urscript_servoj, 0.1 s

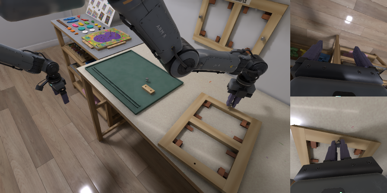R joints 31 11 23 49 24 -81 106, 533 -496 852, -1 0 -100, 41 -91 0, 14. L joints -47 -7 10 97 -4 -49 -9, 61 269 694, 0 0 -100, 0 100 0, 94. Torso joints 570. Base. Camera -162 -525 1395, 56 45 -69, 66 -75 6
servoj([0.5407, 0.1902, 0.4092, 0.8578, 0.4211, -1.4210, 1.8538]) # right
rq_move(216) # right
servoj([-0.8243, -0.1199, 0.1743, 1.6924, -0.0726, -0.8611, -0.1506]) # left
rq_move(0) # left
set_torso([0.570])
set_base([0.000, 0.000, 0.0000])

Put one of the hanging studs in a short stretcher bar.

servoj([0.5441, 0.1910, 0.4162, 0.8423, 0.4160, -1.4076, 1.8536]) # right
rq_move(233) # right
